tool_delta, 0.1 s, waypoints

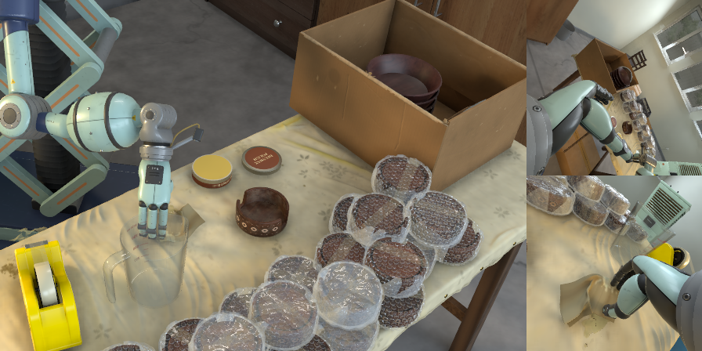R -117 1046 1026, 0 100 -1, -1 -1 -100, 40, tips 16 20 125, 21 75 126, 4 75 125, -13 76 122. L -65 697 1681, -2 12 -99, -92 -39 -3, 96, tips 15 12 123, 21 -106 124, 4 -106 125, -13 -107 122. Camera 1061, 6 66 75, 100 -9 0

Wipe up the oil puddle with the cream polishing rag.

R493485501498500499501t499499500i500500500m500500500r500501501 L500500500
